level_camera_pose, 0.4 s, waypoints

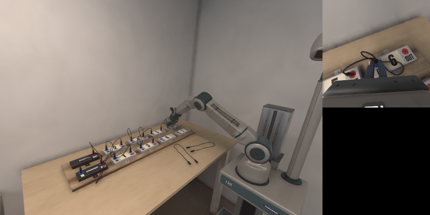R 93 575 1321, -26 76 59, 92 0 40, 11. Base. Camera 646, 1 30 96, 100 -4 0
R523644580474576559592500540011 B500500500

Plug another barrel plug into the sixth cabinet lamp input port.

R523645580474576559592500540000
